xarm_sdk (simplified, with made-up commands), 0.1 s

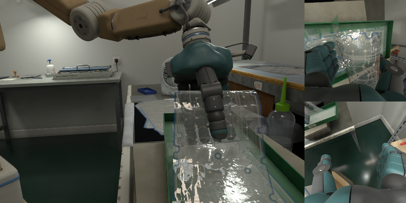R 594 -309 182, 52 51 -68, 49 -84 -25, 156, tips 0 -96 181, 43 93 184, 14 93 184, -14 93 184, -43 93 184. L 749 289 146, 37 -28 -89, 47 -77 44, 123, tips 0 75 181, 43 -73 184, 14 -73 184, -14 -73 184, -43 -73 184. Camera 942 -116 314, -63 74 -24, 76 65 -3
right.set_servo_cartesian([594.0, -308.6, 182.5, -159.8, -43.4, 16.0])
right.set_gripper_position(850)
right.move_thumb(0.0, -95.8, 180.6)
right.move_index(42.7, 92.9, 183.7)
right.move_middle(14.2, 92.9, 183.7)
right.move_ring(-14.2, 92.9, 183.7)
right.move_little(-42.7, 92.9, 183.7)
left.set_servo_cartesian([748.9, 289.1, 146.2, 153.7, -8.8, 35.8])
left.set_gripper_position(667)
left.move_thumb(0.0, 75.2, 180.7)
left.move_index(42.7, -73.3, 183.7)
left.move_middle(14.2, -73.3, 183.7)
left.move_ring(-14.2, -73.3, 183.7)
left.move_little(-42.7, -73.3, 183.7)

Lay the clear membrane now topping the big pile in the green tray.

right.set_servo_cartesian([593.9, -308.6, 182.6, -159.9, -43.4, 16.1])
left.set_servo_cartesian([749.0, 289.1, 146.1, 153.8, -8.8, 35.6])
left.set_gripper_position(820)
left.move_thumb(0.0, 90.3, 181.7)
left.move_index(42.7, -90.3, 183.7)
left.move_middle(14.2, -90.3, 183.7)
left.move_ring(-14.2, -90.3, 183.7)
left.move_little(-42.7, -90.3, 183.7)
